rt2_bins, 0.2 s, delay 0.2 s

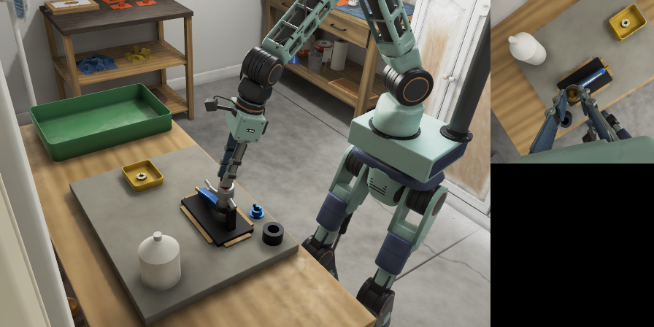R 576 -112 1044, 23 -12 -97, -44 -90 1, 27. Base. Camera 1143 560 1698, -56 -60 -58, -75 66 4

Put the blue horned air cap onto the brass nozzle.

0 128 128 133 128 128 128 173 128 128 128
